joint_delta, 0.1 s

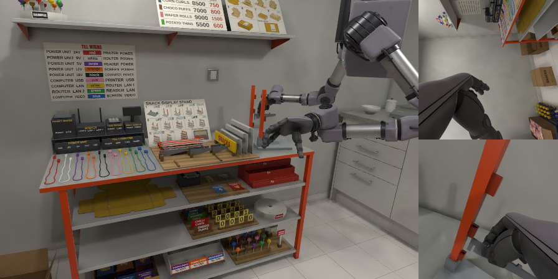R joints 10 31 75 -2 -53 66, 531 -587 171, 24 1 -97, 53 -84 12, 0, tips 16 41 123, 21 54 125, 5 52 125, -12 43 55, -28 41 50. L joints -48 11 128 -70 -54 31, 235 436 275, 5 86 -51, -98 -6 -21, 96, tips 15 12 123, 26 -105 124, 5 -106 125, -16 -106 122, -40 -102 103. Torso joints 637. Base. Camera 139 1293 555, 36 -88 -29, -92 -39 2

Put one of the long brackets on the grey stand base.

R503498496499501498500t507538477i498474486m500480487r500500500l500500500 L500500500500500501500 B500500500
